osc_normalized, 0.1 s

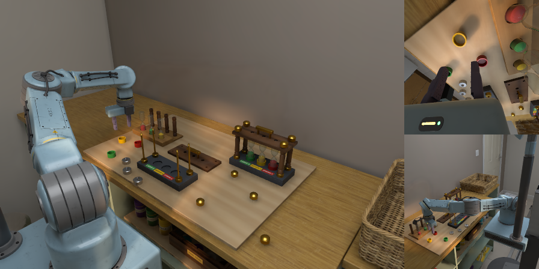R 504 446 102, 1 7 -100, 96 -27 -1, 45. Base. Camera -135 -514 614, 67 59 -45, 65 -76 -1

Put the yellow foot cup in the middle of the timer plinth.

[0.003, 0.037, -0.067, -0.053, 0.022, -0.029, -0.26, 0.000, 0.000, 0.000]
